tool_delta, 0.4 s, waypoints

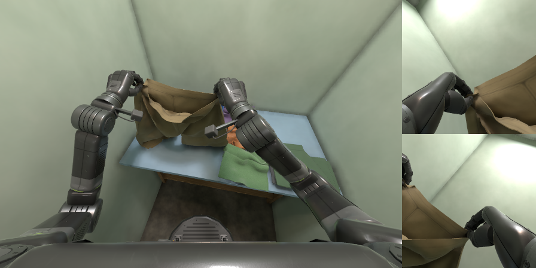R 59 273 413, -21 58 79, -15 -81 56, 0, tips 11 50 120, 21 52 124, 4 57 127, -12 50 122, -28 51 109. L -230 274 466, 12 58 81, -8 81 -58, 0, tips 15 -46 121, 18 -60 126, 4 -57 125, -12 -51 122, -28 -54 110. Base. Head 0 50. Camera 666, 0 77 64, 100 0 0

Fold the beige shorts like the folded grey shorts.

R519432496512500500500t508521489i498485493m501489493r500500500l500501500 L498569493498500500500t504476487i501522491m501509496r500500500l500499500 B500500500 E500500
